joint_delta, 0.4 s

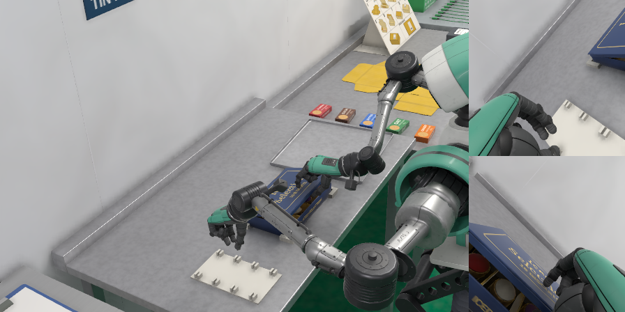R joints 104 26 -117 127 -164 85 -73, 468 2 79, 47 -1 -88, 87 16 46, 21, tips 15 22 124, 15 71 126, 7 44 74, -10 40 66, -21 39 60. L joints 38 87 -28 111 88 -57 2, 486 360 130, 0 -1 -100, -93 36 -1, 14, tips 15 -32 124, 23 -62 126, 7 -61 125, -10 -40 66, -21 -39 59. Torso joints 255. Base. Camera -230 1365 1089, 49 -71 -50, -84 -53 -7

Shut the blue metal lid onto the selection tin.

R515484476511498512531501t500498500i500502500m500500500r500500500l500500500 L499500499500500501500499t500500500i500500500m500500500r500500500l500500500 B500500500
